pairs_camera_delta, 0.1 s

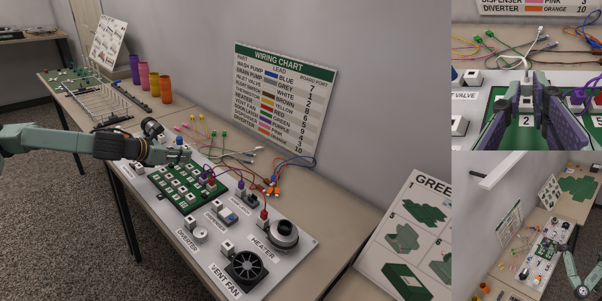R -138 13 844, 64 10 76, 66 43 -61, 15. Base. Camera 1450, 3 -82 -57

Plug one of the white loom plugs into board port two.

position x=+1 y=+10 z=+8 rotation rx=-0.7 ry=+0.8 rz=+0.6 grip=-15 | base forward=+0 left=+0 turn_left=+0.0
